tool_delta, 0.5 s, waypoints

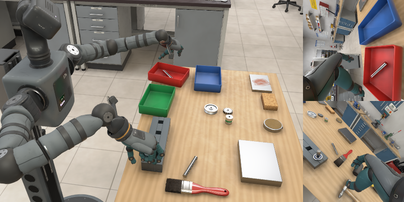R -29 684 649, -1 100 1, 100 1 8, 48, tips 15 15 124, 24 78 125, 6 79 125, -10 40 66, -21 39 59. L 94 743 1467, -25 82 51, -90 -1 -43, 96, tips 15 12 123, 24 -104 125, 6 -106 125, -10 -40 66, -21 -39 60. Camera 881, -1 58 81, 100 1 0

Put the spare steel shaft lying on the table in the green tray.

R500500500500500500501t500501500i500500500m500500500r500500499l500500500 L574534457504508514460t500473501i500522500m500523500r500500499l500500500
